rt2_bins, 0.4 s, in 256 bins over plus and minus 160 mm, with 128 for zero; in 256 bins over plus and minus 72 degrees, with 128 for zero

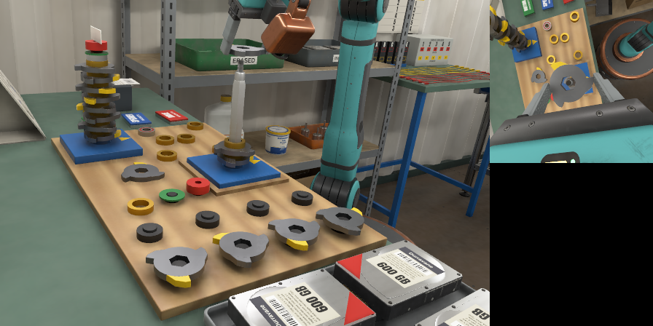R 513 291 1135, 9 -44 -89, -98 -20 0, 81. Camera 833 1107 1255, -35 -86 -38, -93 35 8

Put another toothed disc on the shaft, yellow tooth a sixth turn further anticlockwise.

0 129 128 98 128 128 128 101
